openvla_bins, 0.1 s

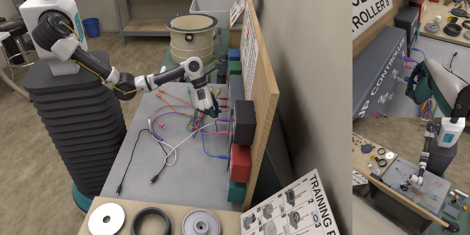R 175 -20 1045, 55 53 64, -13 82 -56, 2, tips 18 33 107, 18 56 109, 6 45 63, -10 43 55, -22 42 51. Base. Camera 1583, -5 -77 -64

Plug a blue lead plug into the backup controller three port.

130 128 128 128 128 128 0 128 128 128 128 128 128 128 128 128 128 128 128 128 128 128 128 128 128
